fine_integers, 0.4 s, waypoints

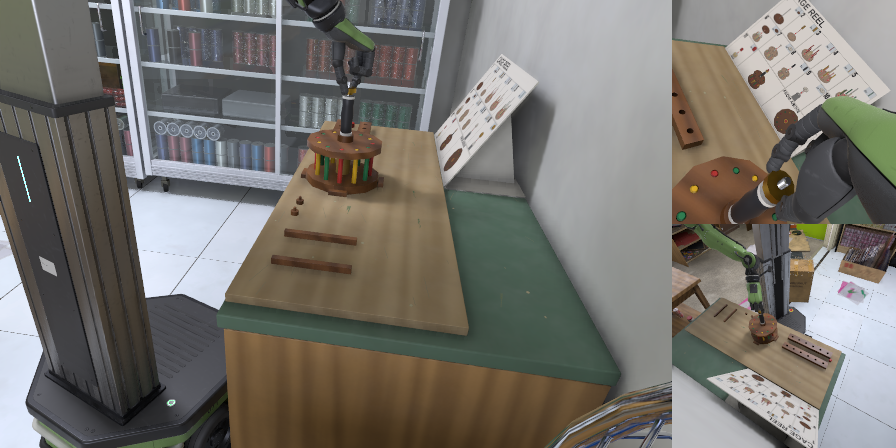R 306 -401 968, 2 -3 -100, 82 -57 3, 8, tips 4 29 125, 27 60 125, 6 45 70, -10 42 62. Base. Camera -583 -832 1169, 79 39 -48, 47 -88 7
30593,-40108,96765,27486,14460,93,819,353,2918,12459,2708,6022,12525,627,4453,7045,-991,4231,6214,0,0,0

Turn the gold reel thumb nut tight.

30574,-40062,96768,27411,14378,224,0,1932,4038,12104,1829,5211,12209,625,4449,7050,-988,4230,6179,3,0,6
